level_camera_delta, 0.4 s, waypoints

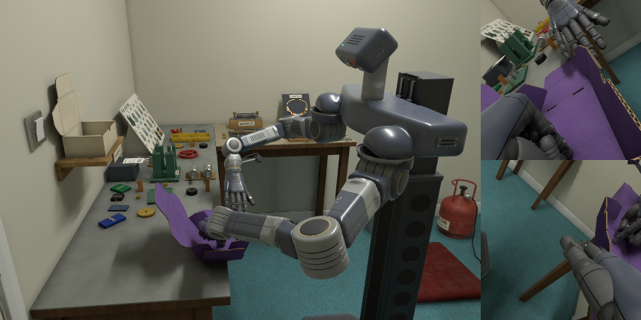R -7 667 1227, -1 100 -8, 14 -8 -99, 29, tips 55 104 74, 26 144 97, 4 153 102, -16 142 102, -39 123 85. L -72 651 973, -6 97 25, 25 25 -94, 0, tips 21 -44 80, 17 -46 124, 6 -43 75, -10 -41 66, -22 -39 60. Base. Camera 1466, 0 36 93, 100 0 0

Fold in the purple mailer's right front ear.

R444493485501476522501t500500500i500500500m501500500r498504495l500500500 L500512499498500500500t500500500i499493501m500500501r500500501l500500500 B500500500
